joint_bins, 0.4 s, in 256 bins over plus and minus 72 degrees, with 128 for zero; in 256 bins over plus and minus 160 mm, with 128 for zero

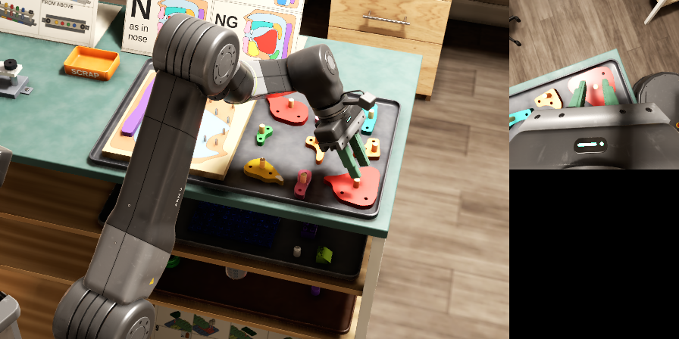R joints -7 46 75 -35 64 107, 654 -95 69, 6 -51 -86, -99 -12 0, 29. Torso joints 361. Base. Camera -416 -621 1168, 59 43 -69, 60 -80 2

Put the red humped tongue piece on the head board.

128 129 129 128 127 129 68 128 128 128 128
